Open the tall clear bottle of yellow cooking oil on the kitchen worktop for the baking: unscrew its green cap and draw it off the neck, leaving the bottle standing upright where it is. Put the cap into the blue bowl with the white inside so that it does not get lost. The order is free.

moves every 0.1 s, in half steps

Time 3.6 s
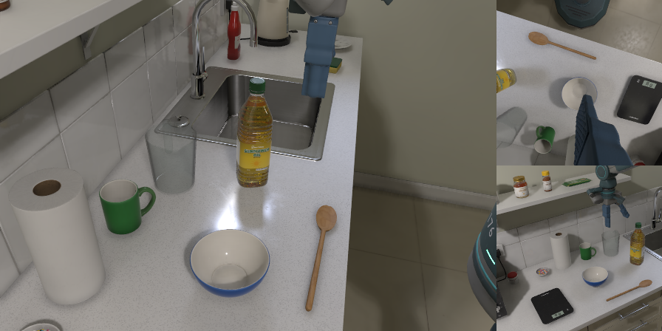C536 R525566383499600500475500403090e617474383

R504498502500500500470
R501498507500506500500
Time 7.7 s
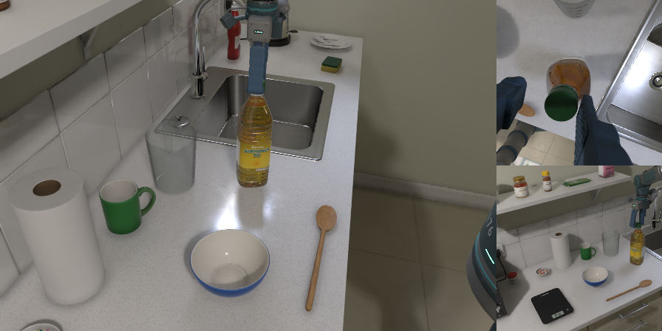C536 R511603469500600500513500599060e589506424

hold
hold
R504498497501500498460
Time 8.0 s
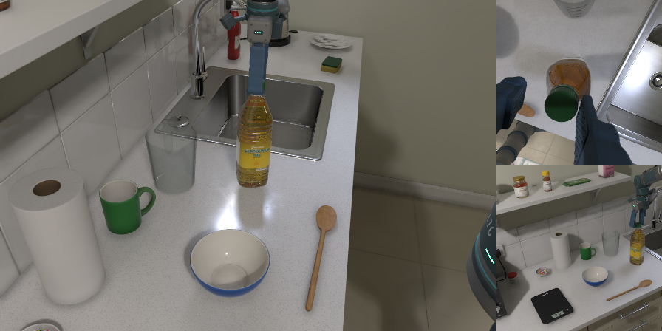C536 R511603469500600500513500599060e589506424

R504498497501500498460
R502498496500500500460
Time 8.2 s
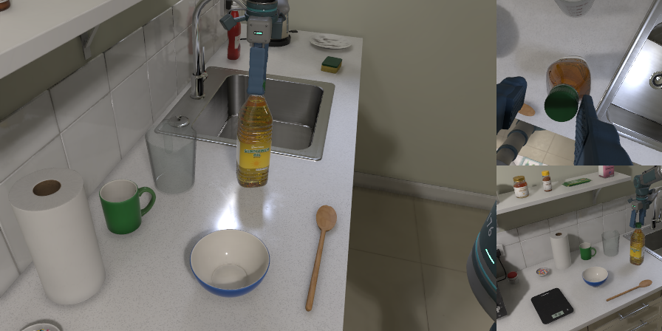C536 R511603469501600500513500599054e589506424

hold
R502496496500500500460
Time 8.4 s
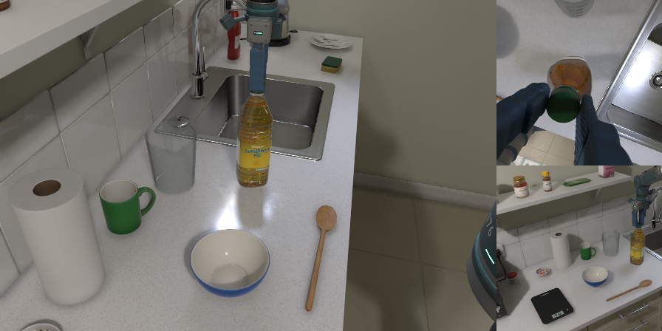C536 R511603469501600500513500599035e589506424

R502496496500500500490
R504502497500500500490
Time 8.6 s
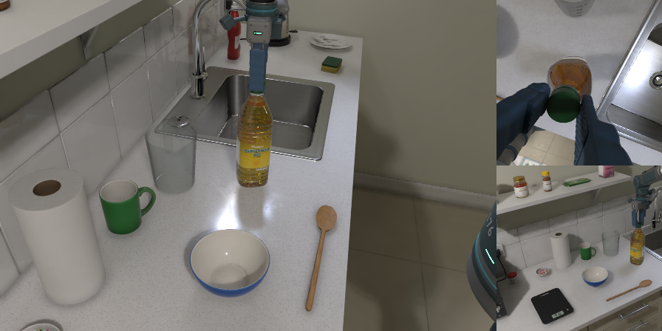C536 R511603469501600500513500599035e588506424

R503508499500500500490
R503514499
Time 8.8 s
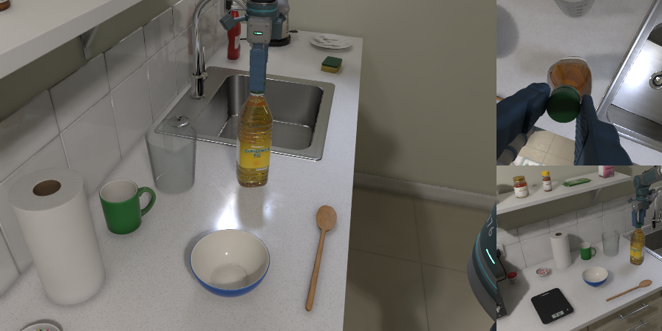C536 R511603469500600500513500599035e588506424

R503520499
R503526499
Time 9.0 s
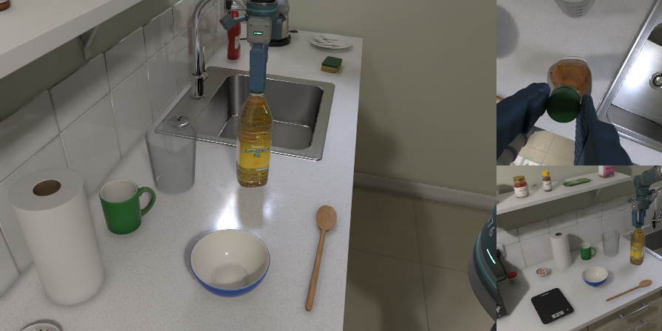C536 R511603469500600500513500599035e588507424

R503532499
R503536499
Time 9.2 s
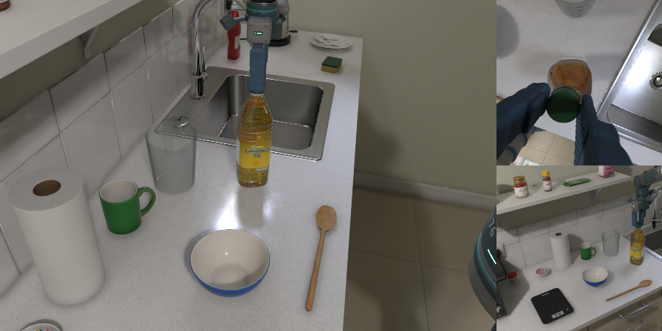C536 R511603469500600500513500599035e588507424

R503542499
R503546499
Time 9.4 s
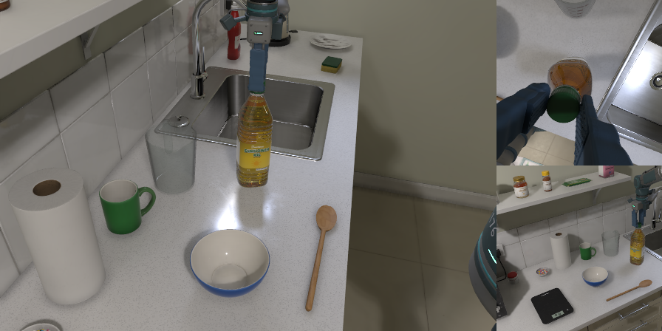C536 R511603469500600500513500599035e588507424

R503548499
R503552499
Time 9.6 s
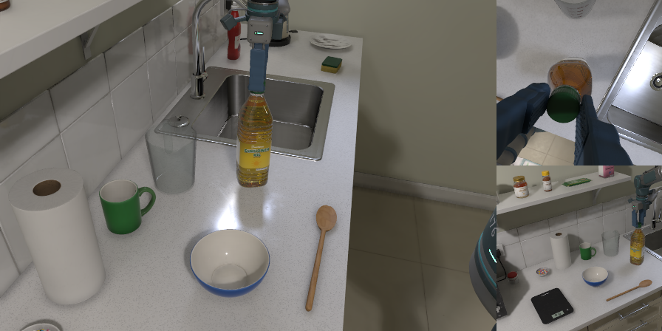C536 R511603469499600500513501599035e588508424

R504556497
R504558497
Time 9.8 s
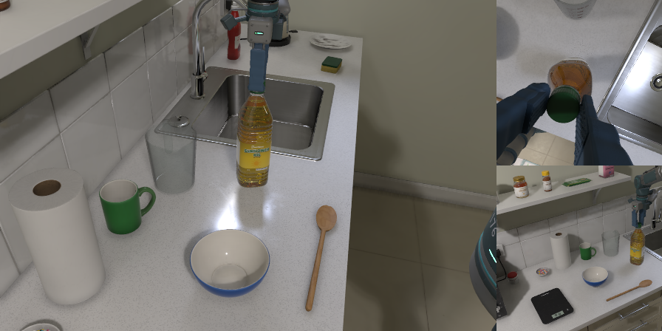C536 R511603469499600499513501599035e588508424

R504560497
R504558497
R504556497
R504554497
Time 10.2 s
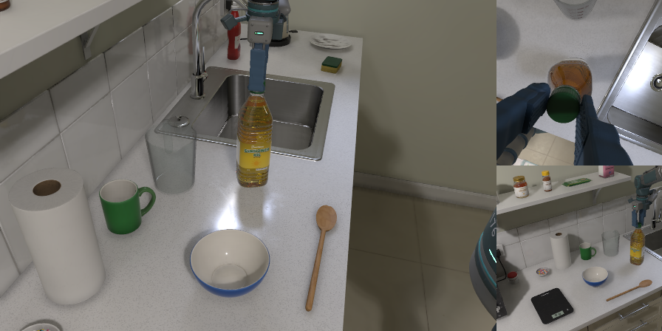C536 R511603469499600499513501599035e588507424

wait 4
R504552495502498496500
R504552497502490496500
